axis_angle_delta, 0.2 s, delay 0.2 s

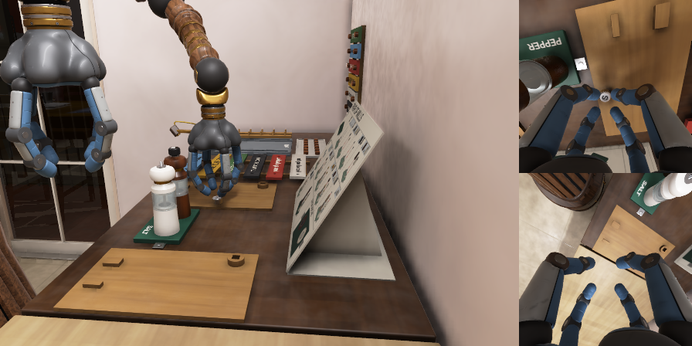R 516 -274 241, 0 0 -100, 97 -25 0, 60, tips 0 -40 179, 40 0 179, 0 40 179, -40 0 179. L 639 136 54, 0 0 -100, -58 82 0, 35, tips 0 27 179, 27 0 179, 0 -28 179, -27 0 179. Base. Camera 863 -802 390, -11 95 -30, 99 11 -1

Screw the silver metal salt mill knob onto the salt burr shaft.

right position: 0.0 0.0 0.0; rotation: -1.00 -0.05 -0.02 0.1; gripper: 6.0; thumb: 0.0 0.0 0.0; index: 0.0 0.1 0.0; middle: 0.0 0.0 0.0; ring: 0.0 0.0 0.0
left position: 0.0 0.1 -2.4; thumb: 0.0 0.0 0.0; index: 0.0 0.0 0.0; middle: 0.0 0.0 0.0; ring: 0.0 0.0 0.0
base: 0.0 0.0 0.0
